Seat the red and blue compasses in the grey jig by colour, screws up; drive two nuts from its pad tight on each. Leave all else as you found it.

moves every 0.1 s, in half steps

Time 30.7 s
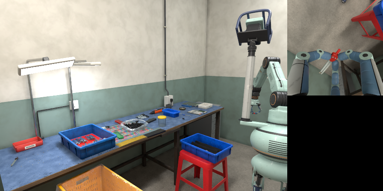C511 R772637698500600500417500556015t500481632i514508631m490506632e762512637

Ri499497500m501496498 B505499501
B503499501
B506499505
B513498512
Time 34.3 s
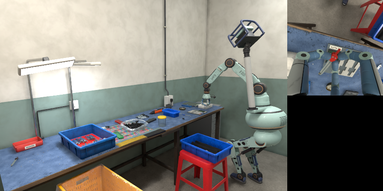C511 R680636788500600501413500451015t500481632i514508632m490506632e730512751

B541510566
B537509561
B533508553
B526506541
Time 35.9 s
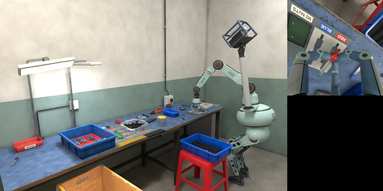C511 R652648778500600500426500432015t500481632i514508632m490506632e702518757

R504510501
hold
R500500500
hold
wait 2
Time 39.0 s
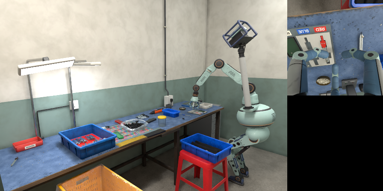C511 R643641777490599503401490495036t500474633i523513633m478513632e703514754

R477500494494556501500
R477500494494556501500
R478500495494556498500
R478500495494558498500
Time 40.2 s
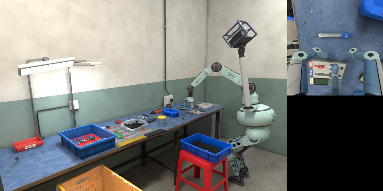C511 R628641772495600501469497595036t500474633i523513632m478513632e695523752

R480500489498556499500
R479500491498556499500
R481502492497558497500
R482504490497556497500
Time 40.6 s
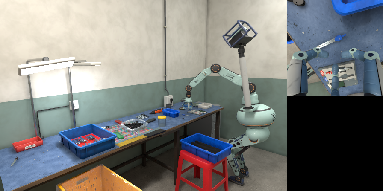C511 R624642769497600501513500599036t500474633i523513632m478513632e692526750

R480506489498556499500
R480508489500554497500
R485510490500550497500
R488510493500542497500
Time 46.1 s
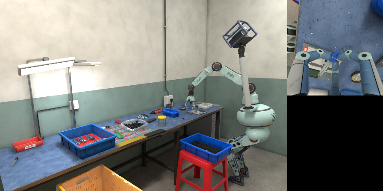C511 R635640780496600502438496578015t500480632i513508632m490506631e698521755

R528502510501446498500
R528502510501448498500m501497499
R528500510503448500500
R530500511503446500500
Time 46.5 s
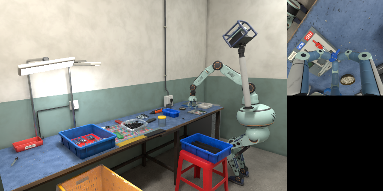C511 R641641782496600502412495547015t500480632i513508632m490506632e701518756

R529500509501448498500
R529500509501448498500
R529500509503446497500
R531498507503446497500
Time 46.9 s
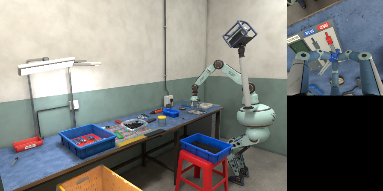C511 R647641784496600502400496509015t500480632i513508632m489506632e704516757

R531500507501446498500
R531504507501448498500
R531510507501448498500
R529520506500448497500i498495498m502498499
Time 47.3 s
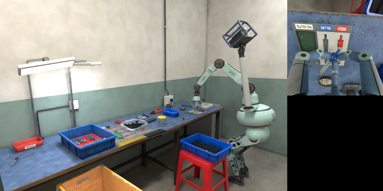C511 R654642786497600502405497469015t500480632i513508632m489506632e707514759

R529530506499448494500
R527534504499454494500
R522530502500462497500
R514520501498474499500
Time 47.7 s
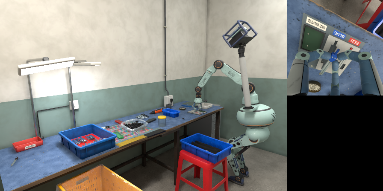C511 R660648787499600501422500438015t500480632i513507632m490506632e706516761

R509512502498488499500
hold
R503500500500498500500
hold
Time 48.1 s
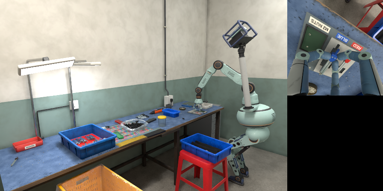C511 R661650787500600500426500433015t500480632i513507632m490506632e705517762

R500500500
hold
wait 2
R500506500503500505500
R498512499505500509500
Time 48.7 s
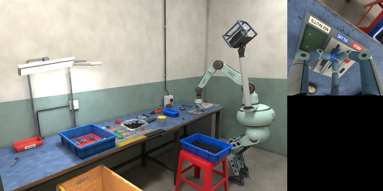C511 R661651787498600501426499433015t500480632i513507632m490506632e706517762

R500514497505502512500
R501516498505502512500
R500512500
R500508500
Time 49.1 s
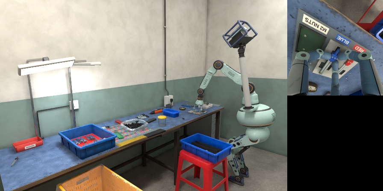C511 R661654787491600504425496434015t500480632i513507632m490506632e706517762

Rt500505497m500498499
hold
hold
R500502500t500502499i498498499m500499500
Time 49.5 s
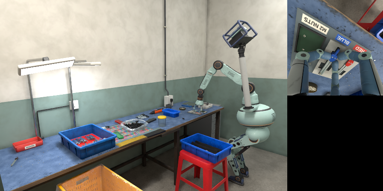C511 R661654787491600504425496434015t500480632i513507632m489506632e705517762

Rt500500501i499500500m501500500
Rt500498500i502501500m498501500
Rt500495500i504502500m496502500
Rt500490500i510505500m488506499
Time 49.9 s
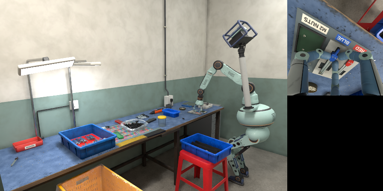C511 R661654787491600504425496434019t500479632i515508632m488507632e705518762

R500498500t500490501i510505500m489506500
R500486500t500492501i510506501m492504500
R500474500t500497501i504502501
R500466500t500504500i500500501
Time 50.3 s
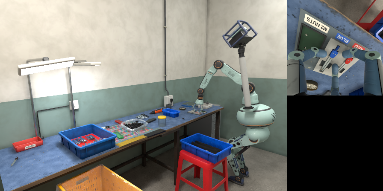C511 R661651787491599504425496434041t500469633i525514632m478513632e707515762

R500468500i498499500
R500480500
Rt500502500
Ri499500500
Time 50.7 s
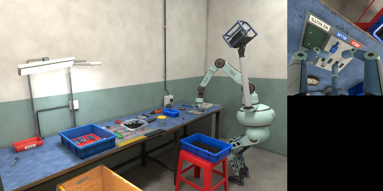C511 R661647787491599504425496434037t500474633i523513633m477513632e709513760

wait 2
Rt500494506i505503506m495504506
Rt500479513i520512514m480512514
Rt500457515i533519515m467519515
Rt500456508i538522508m462522508
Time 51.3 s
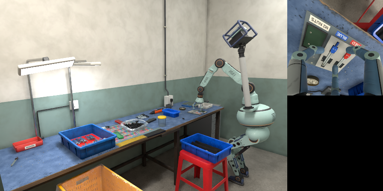C511 R661647787491600504425496434079t500452647i541524646m459524646e709513760

Rt500468500i527516501
Rt500483497i517510497m483510498
hold
Ri504502499
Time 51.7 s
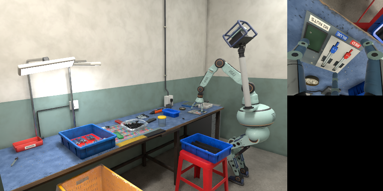C511 R661647787491600504425496434142t500419647i569540647m430540647e709513760

hold
R500498500t500505501i495497500m504498500
R494488501499508502500t500514500i489494500m510494500
R487476500497518503500i490494500m510494500
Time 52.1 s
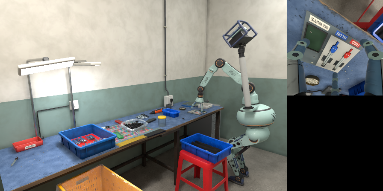C511 R660646787491599504424495436136t500424647i565538647m434538647e709512760

R474460497495536506500t500509499i491494499m509495499
R463446495491552508500t500506500i490494500m509495500
R455448494485560506500t500505500i490494500m510494500
R451458491481566505500t500505500i489494500m510494500
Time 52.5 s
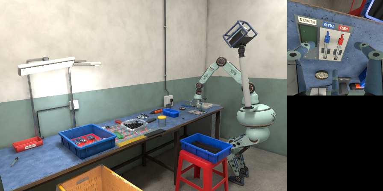C511 R653635786487599501406488467109t500435647i553530647m446531647e712509757

R448462488479566503500t500506500i489494500m510494500
R446460484477566502500t500508500i489494500m510494500
R448456481475564502500t500509500i489494500m510494500
R447452480475564502500t500509500i490494500m510494500
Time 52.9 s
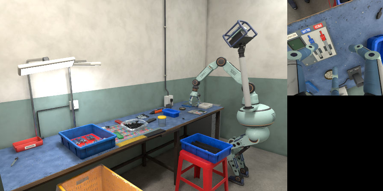C511 R641626782483598492403485518084t500444647i540523647m458524647e710509756

R445450475473564501500t500509500i496497500m509495500
R445448473469562500500t500508500i496497500m505498500
R450446472469556500500t500511500m504498500
R456448474471550497500t500501500i497499500
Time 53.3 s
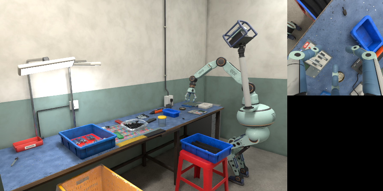C511 R629615776477595480422494562066t500455647i534519647m466520647e710509755

R467458478478540498500t500504499i492496498m508495498
R477472484484524500500t500501500i499500500m501499500
R489486491492512501500t500506499i496498499m504497499
R497496500497504500500t500503501i503502501m497502501
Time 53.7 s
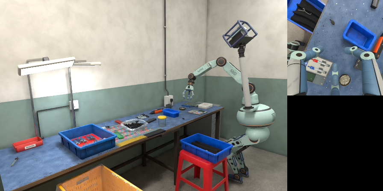C511 R624608772473593473437504578057t500459646i530517646m470517646e710509755

Rt500502500i499500500m501500500
Rt500502501i503502501m497502501
Rt500502500m498501500
Ri502501500 B506500500
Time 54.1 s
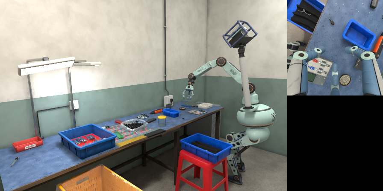C511 R624608772473592473437504578058t500462647i532519647m468518647e710509755

B517501499
B530502499
B542503499
B551503499
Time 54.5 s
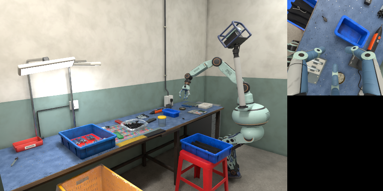C511 R614608782473592473437504578059t500463647i532519646m468519647e701509763

B558503498
B561504498
B561504498
B559503499
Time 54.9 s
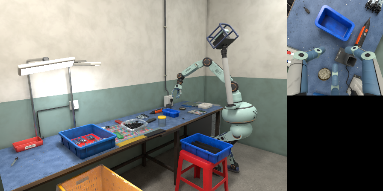C511 R594608802473592473438504578059t500463647i532519646m468519647e682509782

B553503499
B544503499
B534502499
B522501499
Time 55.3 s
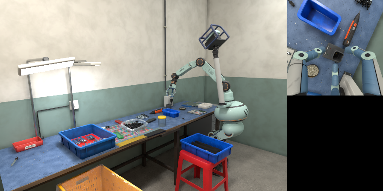C511 R581608815473592473438504578059t500463647i532519646m468519647e668509796

B509501500
hold
hold
hold
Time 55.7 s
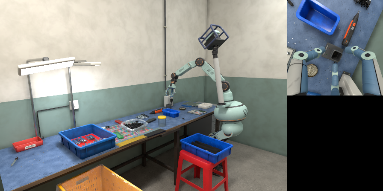C511 R581608815472592474438504578059t500463647i532519646m468519647e666509798

R499502502
hold
hold
hold
R488508495493510499500
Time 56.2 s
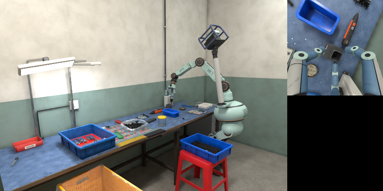C511 R581608816472592474438504578059t500463647i532519646m468519647e666509798

R473518488486520499500
R451532481474536497500
R434542474464550496500
R426548470457556493500
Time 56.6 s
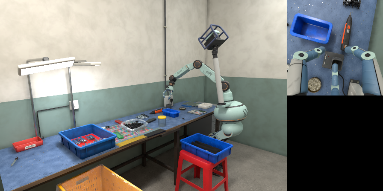C511 R571614811467587465460521589059t500463647i532519646m468519647e659517800

R426550470454558493500
R428550471452558492500
R429550473451556491500
R432550475449554489500
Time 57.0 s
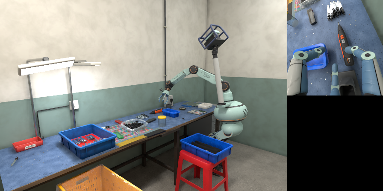C511 R554625804455575452501554584059t500463647i532519646m468519647e649532803

R437550479451554488500
R441550480451552488500
R447548482452548486500
R462536489464536491500
